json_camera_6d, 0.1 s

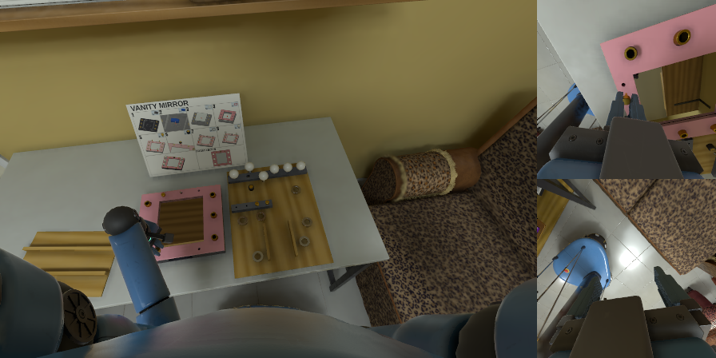R 511 494 595, 0 54 84, 90 37 -24, 94. L -361 225 798, 1 54 84, 31 -80 51, 14. Base. Camera 884, 0 -54 -84
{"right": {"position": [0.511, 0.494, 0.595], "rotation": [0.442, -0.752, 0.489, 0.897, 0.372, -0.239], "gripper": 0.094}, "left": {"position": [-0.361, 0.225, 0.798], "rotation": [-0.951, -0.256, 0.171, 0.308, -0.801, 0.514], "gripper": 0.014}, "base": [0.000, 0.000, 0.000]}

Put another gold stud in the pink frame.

{"right": {"position": [0.510, 0.493, 0.595], "rotation": [0.442, -0.752, 0.489, 0.897, 0.372, -0.239], "gripper": 0.094}, "left": {"position": [-0.369, 0.235, 0.805], "rotation": [-0.951, -0.259, 0.167, 0.308, -0.798, 0.518], "gripper": 0.000}, "base": [0.000, 0.000, 0.000]}
